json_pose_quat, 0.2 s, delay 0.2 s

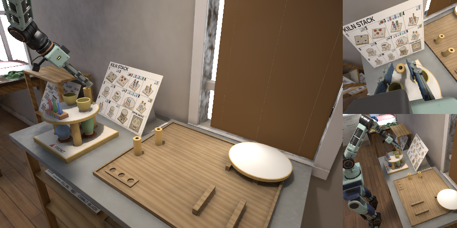R 562 286 253, 61 -15 -78, -22 -98 1, 46. Base. Camera 52 -542 539, 73 52 -44, 59 -81 2
{"arm": {"position": [0.562, 0.286, 0.253], "rotation": [0.042, 0.937, -0.102, 0.331], "gripper": 0.046}, "base": [0.000, 0.000, 0.000]}

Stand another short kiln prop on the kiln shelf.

{"arm": {"position": [0.562, 0.225, 0.258], "rotation": [0.037, 0.953, -0.119, 0.275]}}
